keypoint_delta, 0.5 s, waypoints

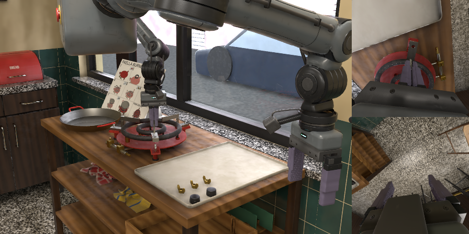R 259 367 717, 0 100 0, 30 0 -96, 94. L -89 492 1502, 0 100 0, -99 0 -14, 6. Base. Camera 1484, 0 30 95, 100 1 0

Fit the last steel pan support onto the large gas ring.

R500500500 L500504500506500501494500499 B500500500
